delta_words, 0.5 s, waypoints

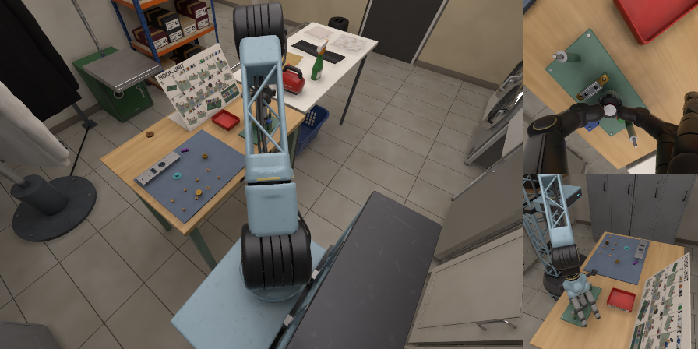R -2 802 965, -3 100 1, -20 -2 98, 19, tips 0 -22 158, 30 121 160, 0 20 160, -30 122 159. Base. Camera 863, 0 81 59, 100 0 0

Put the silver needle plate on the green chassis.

R up 11 tipnear 1 tipright 1t500500500i500503497m500501500r500504497
